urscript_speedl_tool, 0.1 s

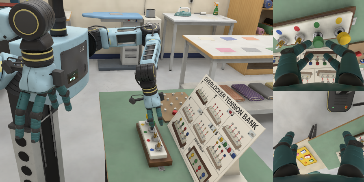R -191 312 481, 0 100 0, 28 0 96, 112, tips 19 -66 131, 19 66 131, -19 66 131, -19 -66 131. L 110 559 878, 26 97 -1, 2 0 100, 32, tips 19 24 131, 19 -24 131, -19 -21 130, -19 21 130. Base. Camera 660, 2 44 90, 100 -5 0

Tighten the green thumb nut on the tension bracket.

speedl(in_tool([0.000, 0.000, 0.000, 0.00, 0.00, 0.00]), a=5) # right
rq_move(0) # right
set_thumb([0.000, 0.000, 0.000]) # right
set_index([0.000, 0.000, 0.000]) # right
set_middle([0.000, 0.000, 0.000]) # right
set_ring([0.000, 0.000, 0.000]) # right
speedl(in_tool([-0.004, 0.029, -0.019, -0.47, 0.00, -1.77]), a=5) # left
rq_move(183) # left
set_thumb([0.000, 0.000, 0.000]) # left
set_index([0.000, 0.000, 0.000]) # left
set_middle([0.000, 0.000, 0.000]) # left
set_ring([0.000, 0.000, 0.000]) # left
set_base([0.000, 0.000, 0.00])
